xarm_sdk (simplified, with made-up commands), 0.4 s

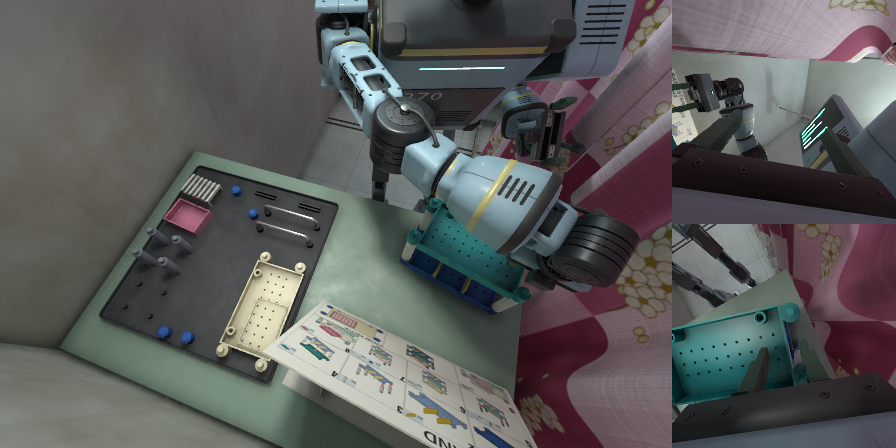R 535 104 160, -23 13 -97, 52 85 -1, 40. L 252 223 224, 55 -24 80, -81 9 58, 110. Base. Camera 741 -231 741, -46 -4 -89, -2 100 -3
right.set_servo_cartesian([535.0, 104.3, 160.5, -179.3, -15.1, 148.5])
right.set_gripper_position(312)
left.set_servo_cartesian([252.3, 223.4, 223.5, 35.8, -8.3, 77.9])
left.set_gripper_position(850)
base.move(0.0, 0.0, 0.0)

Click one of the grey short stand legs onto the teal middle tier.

right.set_servo_cartesian([523.0, 24.2, 175.3, -179.2, -16.2, 161.5])
left.set_servo_cartesian([252.4, 222.9, 223.6, 35.8, -8.3, 77.9])
